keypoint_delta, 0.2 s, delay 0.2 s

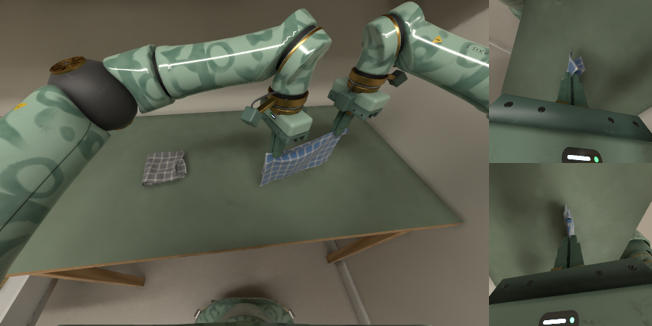R 257 289 360, -1 100 0, 43 1 -90, 2. L 76 288 277, 0 100 -1, -43 1 90, 2. Base. Head 0 50. Camera 1251, 0 77 64, 100 0 0

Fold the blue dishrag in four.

R500500500502500496498500504 L500500500502500496498500504 B500500500
